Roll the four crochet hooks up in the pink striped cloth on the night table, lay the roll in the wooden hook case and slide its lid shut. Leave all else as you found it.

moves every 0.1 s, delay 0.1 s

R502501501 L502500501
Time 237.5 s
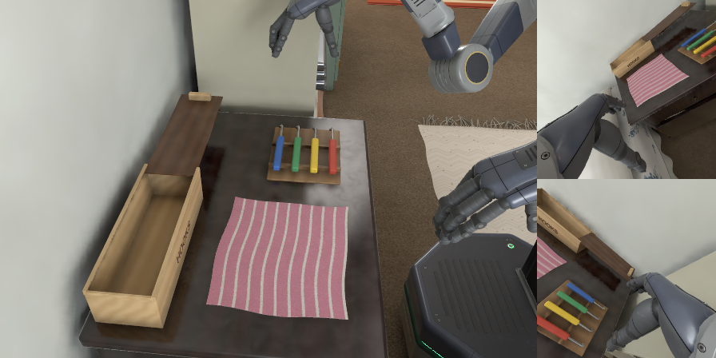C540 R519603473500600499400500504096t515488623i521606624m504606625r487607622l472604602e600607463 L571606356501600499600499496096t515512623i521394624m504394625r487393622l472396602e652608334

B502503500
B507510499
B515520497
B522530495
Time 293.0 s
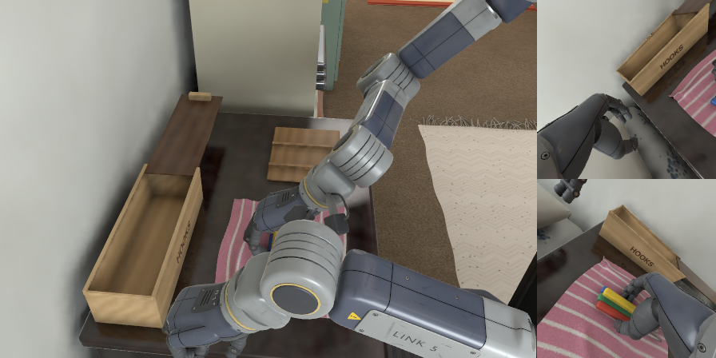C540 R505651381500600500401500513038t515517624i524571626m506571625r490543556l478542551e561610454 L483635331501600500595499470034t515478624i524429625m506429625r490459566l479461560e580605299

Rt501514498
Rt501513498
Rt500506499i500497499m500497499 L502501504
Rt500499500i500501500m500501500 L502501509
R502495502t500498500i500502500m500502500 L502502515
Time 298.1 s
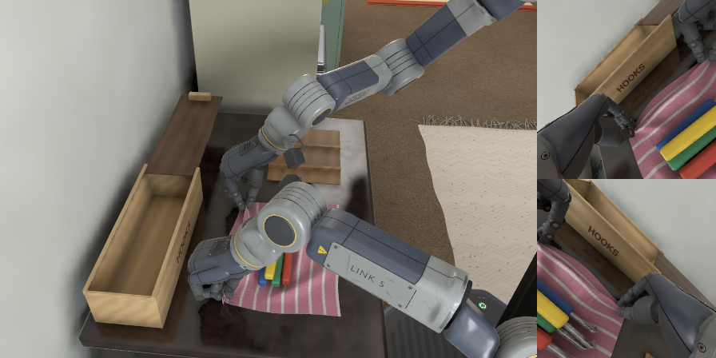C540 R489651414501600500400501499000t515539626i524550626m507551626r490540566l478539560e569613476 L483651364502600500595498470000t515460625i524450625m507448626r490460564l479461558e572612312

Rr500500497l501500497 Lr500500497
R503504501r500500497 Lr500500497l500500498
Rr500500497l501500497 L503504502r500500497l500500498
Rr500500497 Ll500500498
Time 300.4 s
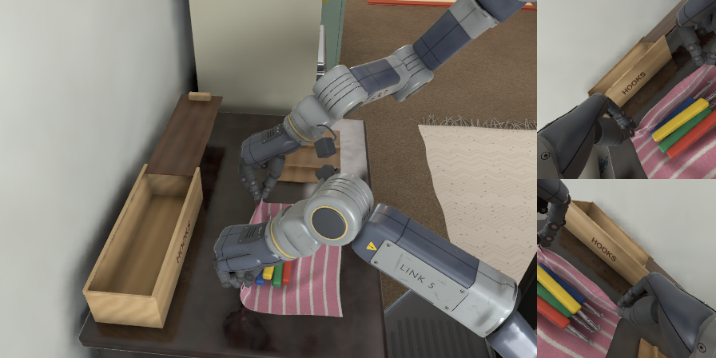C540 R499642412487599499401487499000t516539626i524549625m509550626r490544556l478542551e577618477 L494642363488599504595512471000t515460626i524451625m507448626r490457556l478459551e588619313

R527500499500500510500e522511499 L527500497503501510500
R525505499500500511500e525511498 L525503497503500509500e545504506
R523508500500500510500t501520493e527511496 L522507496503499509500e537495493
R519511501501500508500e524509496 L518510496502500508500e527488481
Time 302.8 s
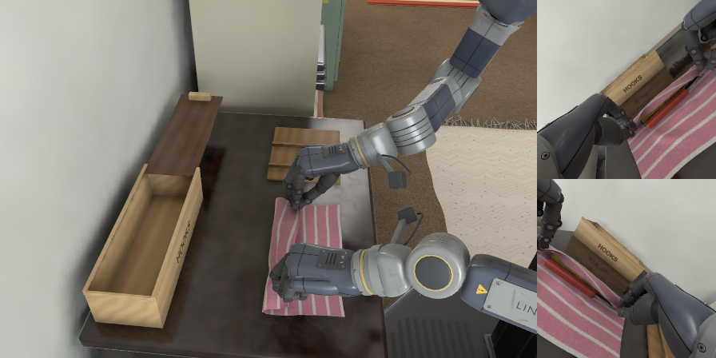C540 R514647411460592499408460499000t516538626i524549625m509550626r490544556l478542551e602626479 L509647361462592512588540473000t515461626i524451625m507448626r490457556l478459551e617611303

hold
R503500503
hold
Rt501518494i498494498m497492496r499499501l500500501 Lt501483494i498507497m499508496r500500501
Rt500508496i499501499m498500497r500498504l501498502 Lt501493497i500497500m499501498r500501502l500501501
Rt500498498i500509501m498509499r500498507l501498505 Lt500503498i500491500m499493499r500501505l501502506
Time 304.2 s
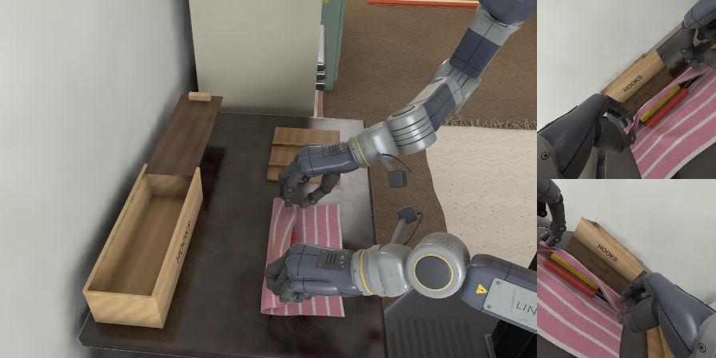C540 R515646411460592499408460499014t515532624i524561625m506562626r490540566l478539559e602626479 L509646360462592512588540473014t515468624i524439626m506438626r490459564l479461558e617610302

R512486503500500497500t500490500i500510500m500510500 L512486499499500497500t500510500i500490499m500490499r500501501l500500501e485479476
R513491503500500493500 L513491499498500493500i500492500r500501501e476475473
R514498502500500487500e502508473 L514497500496500488500e465473473
R514503502500500483500e497507471 L514501501494500484500m500499500e461475479
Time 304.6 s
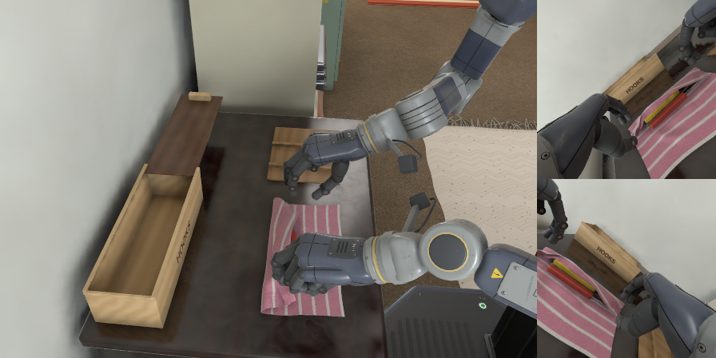C540 R519640411468595500405468499033t515523624i524571625m506571626r490540566l478539559e603627475 L514640359469595510590532472033t515477624i524429625m506429625r490460566l479461560e609600291

R514505501500500482500e483502481 L514502501494500483500
R514504500500500483500 L514503501495500484500
R511503501500500485500 L514503501495500485500
R507502502500500489500 L511502501496501489500
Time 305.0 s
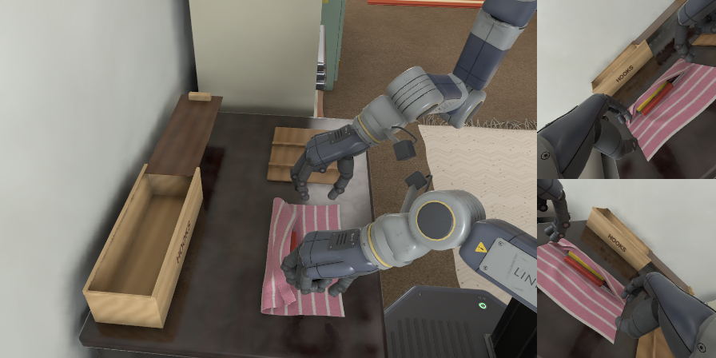C540 R525641410491600500400491498034t515522624i524571625m506572626r490540566l478539559e600628469 L520641359490599503595510471034t515478624i524429626m506429625r490460566l479461560e598595287

L506501501498501494500
R503501502
L502501501
hold
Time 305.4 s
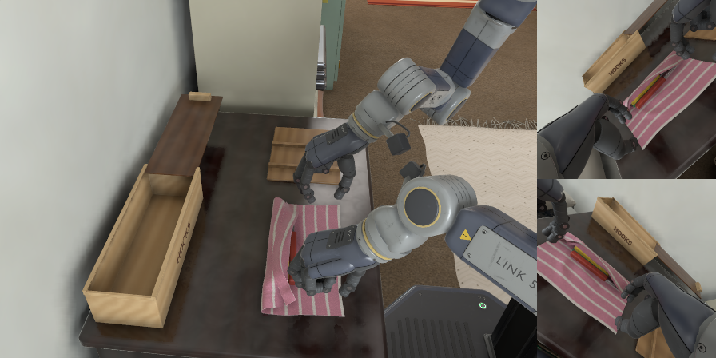C540 R527641409500600500400500499034t515522624i524571625m506572626r490540566l478539559e594626470 L523641359501600500595499470034t515478624i524429626m506429625r490460566l479461560e592592286

R502506503 L501506502
R503515504500500499500 L502514503500500499500
R504520504 L502519503
R504520504500500499500 L502519502499500499500
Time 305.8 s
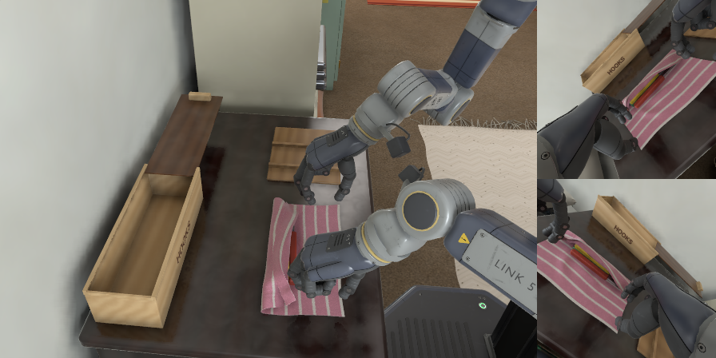C540 R527645410501600500400501499034t515522624i524571625m506572626r490540566l478539559e599628469 L523645359502600500595498470034t515478624i524429626m506429625r490460566l479461560e593594287

R504518504 L502516502
R504515503 L502514502
R504511503 L502510501
R503506503
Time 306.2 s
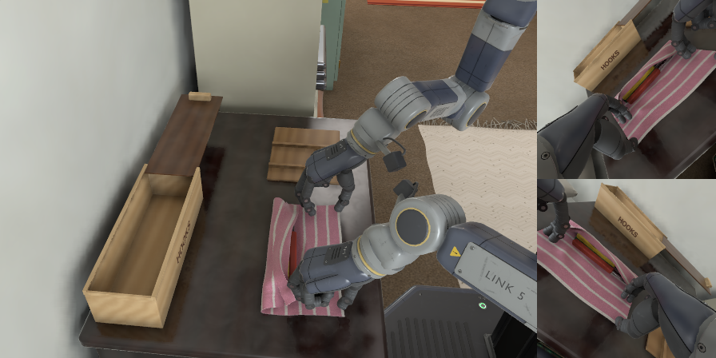C540 R527651410502600500400502499034t515522624i524571625m506572626r490540566l478539559e604629467 L523651359503600499595497470034t515478624i524429626m506429625r490460566l479461560e593596288

L502504501i500499500
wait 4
Li501498500
Rt500505500i500496500m500496500 Lt500495500i500503500m500504500
hold
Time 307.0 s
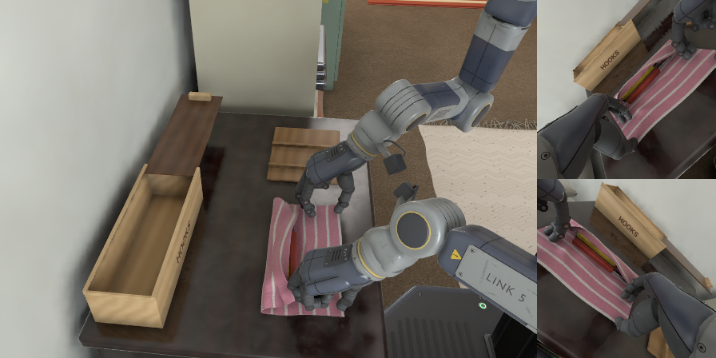C540 R527651410501600500400501499034t515522624i524571625m506571625r490540566l478539559e605629466 L523651359502600500595498470034t515478624i523430625m506429625r490460566l479461560e594596288

R504504502i500496500m500496500 Lm500504500
R504504502t500504500i500496500m500496500 Lt500496500i500503500m500504500
Ri500496500m500496500 Lt500496500i500503500m500504500
Rt500503500i500496500m500496500 Lm500504500
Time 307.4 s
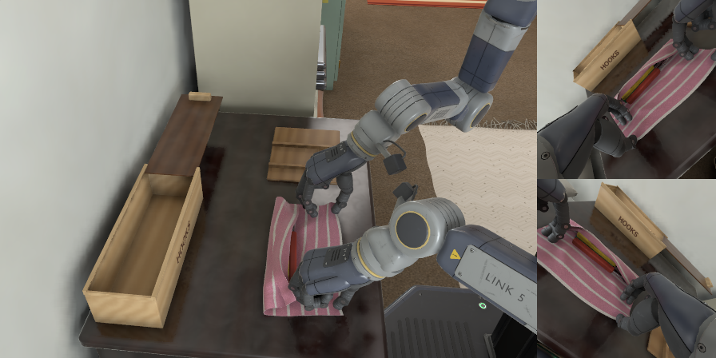C540 R527651410501600500400501499022t515528624i524566625m506565625r490540566l478539559e605629466 L523651360502600500595498470023t515472624i523433625m506434625r490460566l479461560e594596288

Rt500504500i500496500m500496500 Lt500496500i500503500m500504500
Ri500496500m500496500 Lm500504500
Rt500504500i500496500m500496500 L503504501t500496500i500503500m500504500
Rt500504500i500496500m500496500 Lt500496500i500503501m500504501
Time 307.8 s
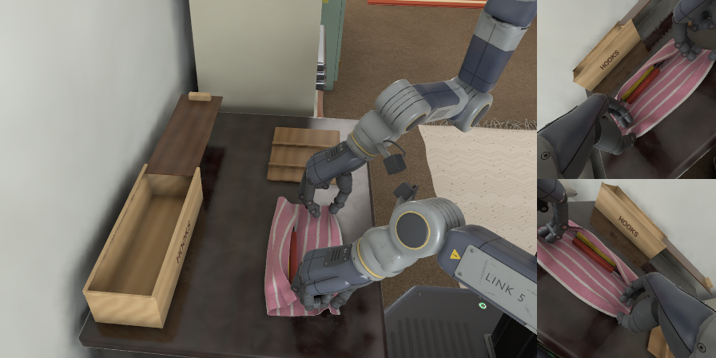C540 R527651410501600499400501499014t515532624i524561625m506560625r490540566l478539559e605629467 L523651360502600500595498470015t515468624i523436625m506439625r490460566l479461560e594596288

Rt500504500i500496500m500496500 Lt500496500m500504501
Rt500504500i500496500m500496500 Lt500495500i500503501m500505500
Rt500504500i500496500m500496500 L502504500t500496500i501504500m500505500
Rt500505500i500496500m500496500 Lt500496500i501505500m500505500
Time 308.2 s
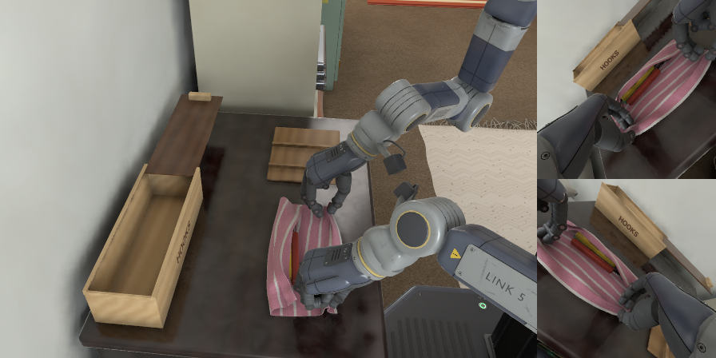C540 R527651410501600499400501499005t515536624i524556625m506556625r490540566l478539559e605629467 L523651360502600500595498470006t515463624i523441625m507444625r490460566l479461560e594596288

Rt500505500i500495500m500496500 Lt500496500i500505500m500505500
Rt500505500i500495500m500496500 Lt499495500i500505500m500505500
Rt500506500i500495499m500495500 Lt499494500i500505500m500506500
R503504502t500507500i500494499m500495500 Li500506499
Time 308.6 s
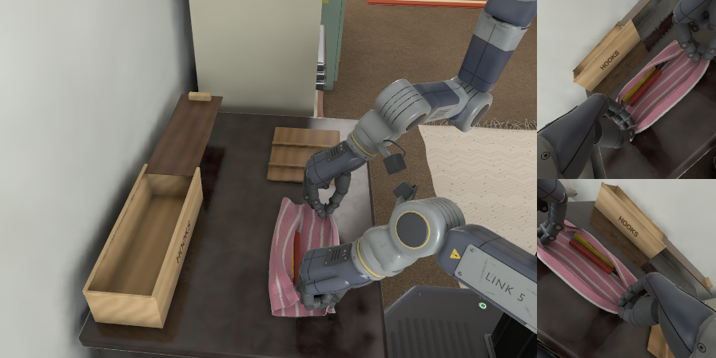C540 R527651410501600499400501499000t515539625i524552626m506552625r490540566l478539559e604629467 L523651360502600500595498470000t515461625i524445626m507448626r490460566l479461560e594596288

Rt500506498i499496499m500498499 Lt500498499i499507499m499501499
R503504502t500512495i497494498m499495497r500500498l500500499 L503504501t500493498i499503499m499504498
Rt501520493i496490496m499490495r500500497l501500497 Lt500487495i498505498m499507496r500500498l500500499
Rt501521493i497489496r500500497 Lt501481494i498506497m499510496r500500497l501500497
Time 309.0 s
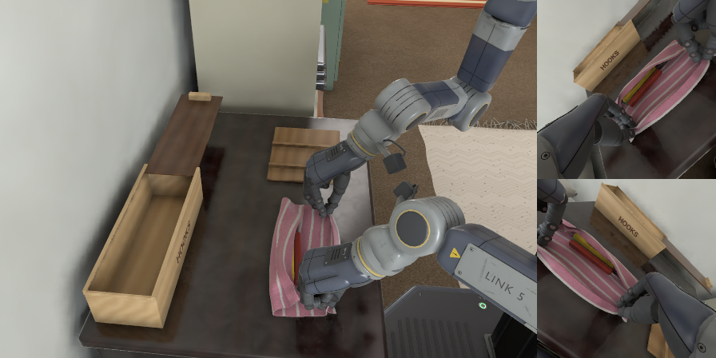C540 R527651410502600499400502499000t515540625i524550626m506551626r490540565l478539559e604629467 L523651360502600499595498470000t515461626i524449626m506449626r490460566l479461560e593596288

Rr500500497l501501497 Lt502480493i498507497m499510495r500500497
Rr500500497 Lr500500497l501499497
Rr500500497l501501498 L502504501r500500497
R503504502i497494497r500500497l500500498 Lr500500497l500500498
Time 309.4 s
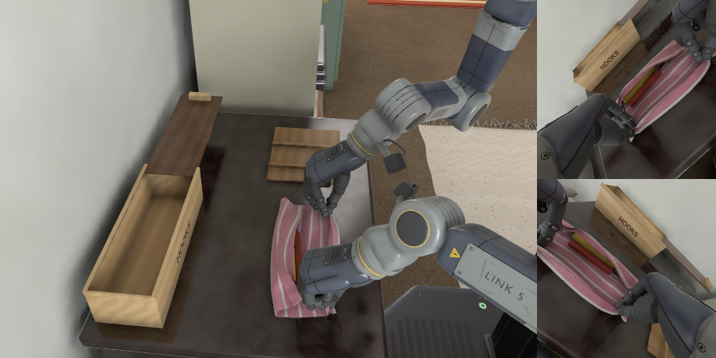C540 R527651410502600499400502499000t516541626i525546624m508551626r490540561l479540555e604629467 L523651360502600499595498470000t516461626i524449625m507449626r490460562l479460556e593596288

Rl500500498 L503504502r500500497l500500498
R502504502r500501497l500500498 Ll500500498
Rl500501498 Lr500499497l500499498
R503505501 L502504503l500499498
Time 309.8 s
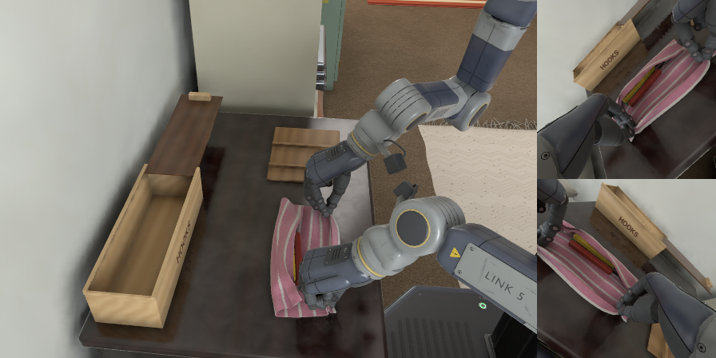C540 R527651410502600500400502499000t516541626i524546624m508551626r490541558l479540552e603629467 L523651360502600499595498470000t515460626i524449625m507449626r490460559l479460553e593596288

Rr500501499l500501499
R502504501l500501499 Lr499499499l500499499
Rr499501499 L503503503l500499499
Rr499501499 Lr500499499
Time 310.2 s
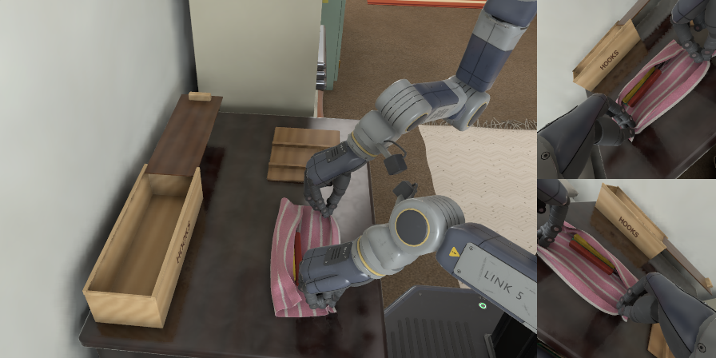C540 R527651409502600500400502499000t516541626i524546624m508551626r490542557l478541551e603629467 L523651360502600499595497470000t515461626i524449625m507449626r490459557l478459552e593597289

R503505502 L502504503r500498499
Ri497494498
Rr500501500
hold
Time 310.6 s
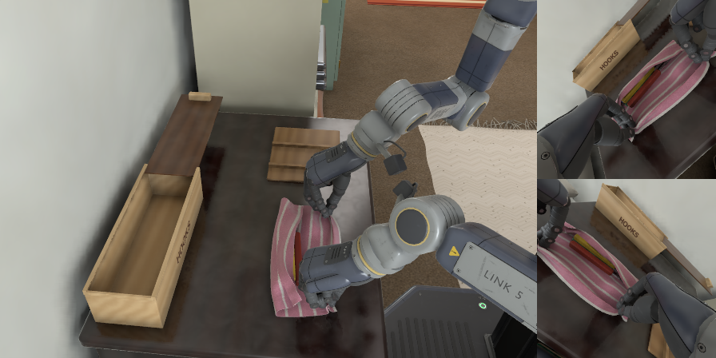C540 R527651409502600500400502499000t516541626i524546624m508551626r490542556l478542551e603629467 L523651360502600499595497470000t515461626i524449625m507449626r490457556l478458551e593597289

hold
R498498502500500498500 L499497503500500498500
R494492502500500497500 L496491503
R493487502500499497500 L493487503500500498500
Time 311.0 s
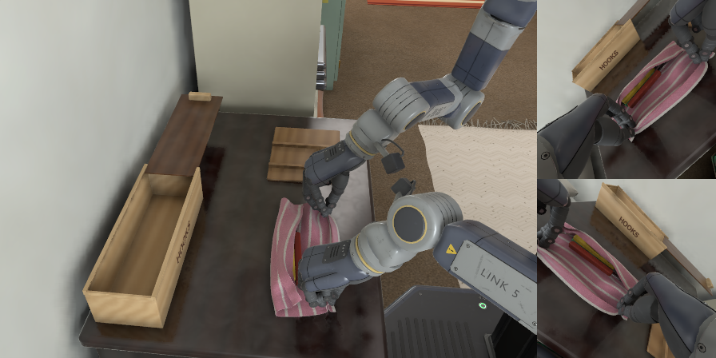C540 R526649409504600500400504499000t516541626i524547625m508551626r490543556l478542551e597627469 L522649360504600499595496470000t516460626i524449625m507449626r490457556l478458551e590596289

R495487502500499498500 L495487503499500498500
R499492502500500499500 L498492502
R501498502 Lt501481493
hold
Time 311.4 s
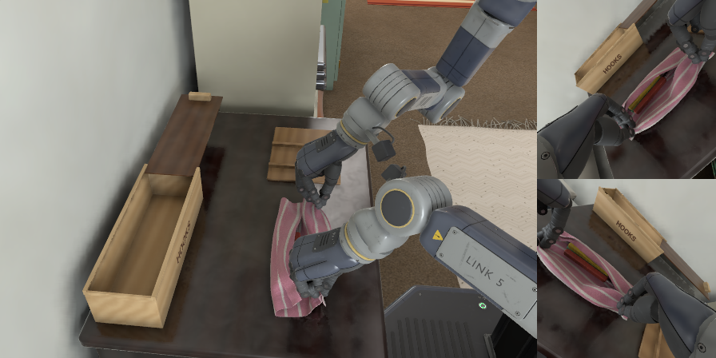C540 R524645410506600500400506498000t516541626i524547625m508551626r490543556l478542551e590625470 L520646361506600498595494470000t515460626i524449625m507449626r490457556l478458551e586595289

hold
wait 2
R502503502
hold
hold
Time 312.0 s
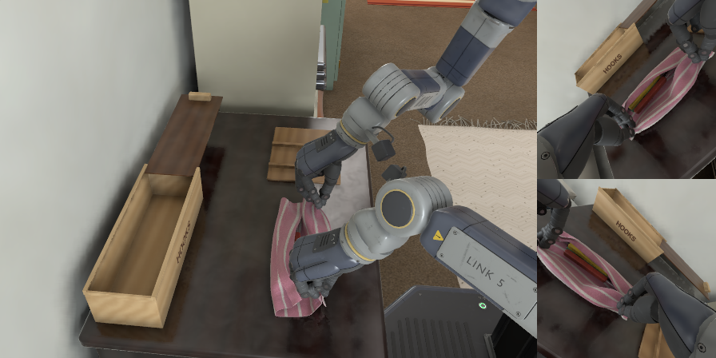C540 R524645410506600500400506498000t516541626i524547625m508551626r490543556l478542551e591625470 L520646361506600498595494470000t515460626i524449625m507449626r490457556l478458551e587595289

R502502502
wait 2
R494496504500500496500 L494497502499500496500
R486491505500500492500 L486494502498500493500
R479491505500500488500 L480494504496500490500
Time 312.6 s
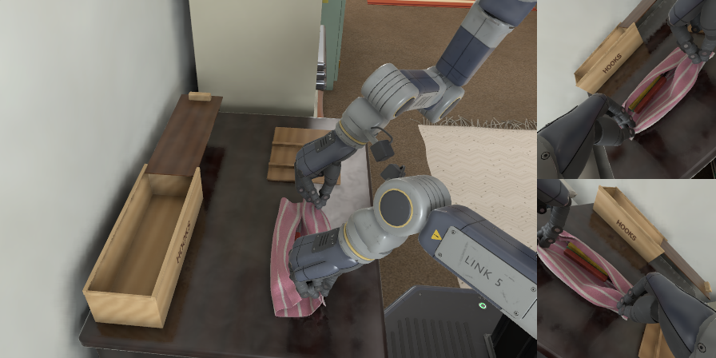C540 R522644410510599500401510499000t516541626i524547625m508551626r490543556l478542551e584623471 L518645361510599498595490470000t515460626i524449625m507449626r490457556l478458551e580593289

R477494505500500486500 L479495504496500488500
R478499505500499486500 L480498505496500487500
R481504504500499488500 L483501504496500488500
R485507503500500491500 L486504504497500490500
